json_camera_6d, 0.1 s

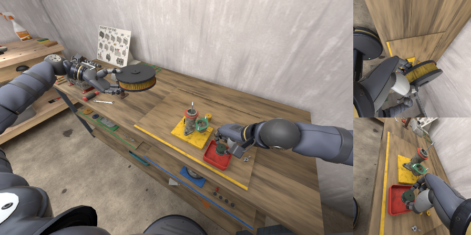R 176 112 501, 0 70 72, -46 -64 62, 21, tips 15 22 124, 15 71 125, 7 45 63, -10 43 56, -22 41 51. L -232 -170 553, 98 -19 -5, -17 -67 -72, 42, tips 15 -19 124, 21 -76 125, 4 -76 125, -13 -75 122, -28 -72 109. Base. Camera 537, 0 -69 -72
{"right": {"position": [0.176, 0.112, 0.501], "rotation": [-0.886, 0.333, -0.321, -0.463, -0.637, 0.617], "gripper": 0.021, "thumb": [0.015, 0.022, 0.124], "index": [0.015, 0.071, 0.125], "middle": [0.007, 0.045, 0.063], "ring": [-0.010, 0.043, 0.056], "little": [-0.022, 0.041, 0.051]}, "left": {"position": [-0.232, -0.170, 0.553], "rotation": [-0.103, -0.719, 0.687, -0.166, -0.669, -0.724], "gripper": 0.042, "thumb": [0.015, -0.019, 0.124], "index": [0.021, -0.076, 0.125], "middle": [0.004, -0.076, 0.125], "ring": [-0.013, -0.075, 0.122], "little": [-0.028, -0.072, 0.109]}, "base": [0.000, 0.000, 0.000]}

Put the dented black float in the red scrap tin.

{"right": {"position": [0.176, 0.115, 0.504], "rotation": [-0.887, 0.333, -0.321, -0.463, -0.637, 0.616], "gripper": 0.005, "thumb": [0.016, 0.030, 0.123], "index": [0.016, 0.064, 0.124], "middle": [0.007, 0.044, 0.063], "ring": [-0.010, 0.043, 0.056], "little": [-0.021, 0.041, 0.052]}, "left": {"position": [-0.231, -0.171, 0.552], "rotation": [-0.103, -0.720, 0.687, -0.173, -0.667, -0.725], "gripper": 0.027, "thumb": [0.013, -0.041, 0.119], "index": [0.021, -0.063, 0.123], "middle": [0.005, -0.067, 0.122], "ring": [-0.012, -0.072, 0.121], "little": [-0.027, -0.071, 0.109]}, "base": [0.000, 0.000, 0.000]}
